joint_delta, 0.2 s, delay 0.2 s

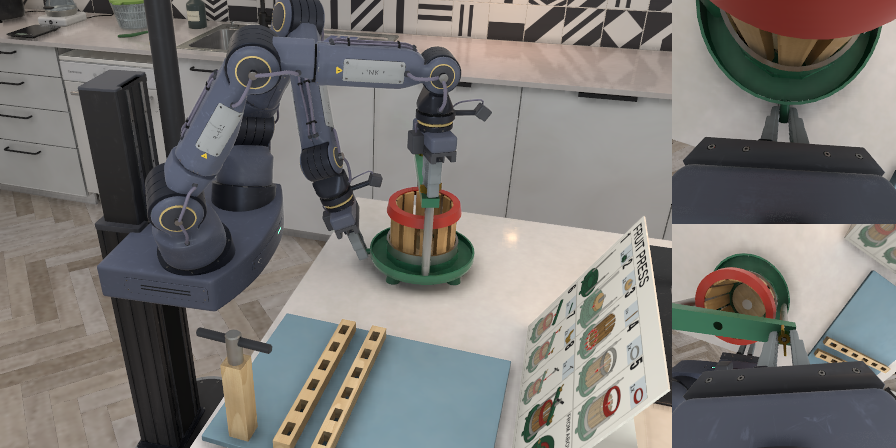R joints -26 38 -13 63 -12 85 -9, 546 -123 232, 0 0 -100, 43 -90 0, 17. L joints -47 47 -1 109 -54 39 101, 403 -55 33, 36 7 -93, 19 -98 0, 13. Torso joints 578. Base. Camera 643 -1261 789, -21 85 -49, 97 23 -1

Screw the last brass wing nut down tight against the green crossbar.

R476507451498531498729483 L500500500500500500500487
